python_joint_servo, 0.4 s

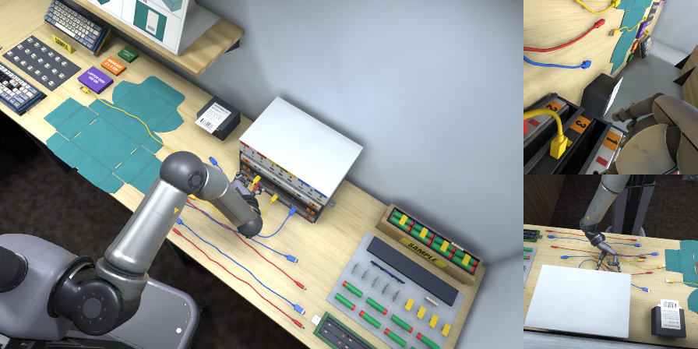R joints 112 5 -29 105 -50 78 -46, 536 -271 124, 83 -19 -52, 22 98 -1, 58, tips 13 -9 104, 13 87 104, 5 36 63, -8 34 55. Torso joints 834. Base. Camera 81 -431 1130, 44 12 -89, 36 -93 5
arm.servo_j([1.947, 0.081, -0.510, 1.837, -0.875, 1.364, -0.800])
arm.gripper.move(0.058)
arm.move_thumb(0.013, -0.009, 0.104)
arm.move_index(0.013, 0.087, 0.104)
arm.move_middle(0.005, 0.036, 0.063)
arm.move_ring(-0.008, 0.034, 0.055)
torso.move(0.834)
base.move(0.000, 0.000, 0.000)

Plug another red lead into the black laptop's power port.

arm.servo_j([1.952, 0.093, -0.509, 1.870, -0.838, 1.348, -0.799])
arm.gripper.move(0.048)
arm.move_thumb(0.013, 0.001, 0.101)
arm.move_index(0.013, 0.078, 0.101)
arm.move_middle(0.005, 0.036, 0.062)
